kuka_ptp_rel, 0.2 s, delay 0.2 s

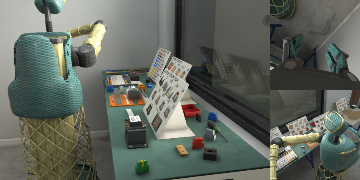R joints 111 8 72 86 113 77 -49, 734 180 181, -1 0 -100, 86 51 0, 84. Torso joints 620. Base. Camera -1658 -605 565, 96 3 -27, 2 -100 -3

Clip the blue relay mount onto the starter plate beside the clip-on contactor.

PTP_REL {A1 0.09, A2 0.03, A3 0.01, A4 0.15, A5 -0.02, A6 -0.01, A7 0.11}
SET_base({forward 0.5, left 0.0, turn_left -2.38})
